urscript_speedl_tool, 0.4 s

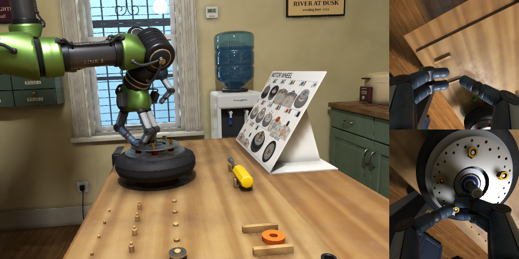R -148 177 768, 0 100 0, 86 0 -50, 1, tips 0 -10 130, 12 8 131, -12 8 131. L -138 115 1154, 0 100 0, 91 0 -41, 16, tips 0 17 129, 12 -16 131, -12 -15 131. Base. Camera 284, -1 18 98, 100 4 0

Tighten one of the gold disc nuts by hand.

speedl(in_tool([0.002, 0.001, 0.006, 0.00, 0.00, 0.50]), a=5) # right
rq_move(255) # right
set_thumb([0.000, 0.013, -0.010]) # right
set_index([0.000, -0.009, -0.007]) # right
set_middle([0.000, -0.008, -0.008]) # right
speedl(in_tool([0.000, 0.000, 0.000, 0.00, 0.00, 0.00]), a=5) # left
rq_move(222) # left
set_thumb([0.000, 0.000, 0.000]) # left
set_index([0.000, 0.000, 0.000]) # left
set_middle([0.000, 0.000, 0.000]) # left
set_base([0.000, 0.000, 0.000])
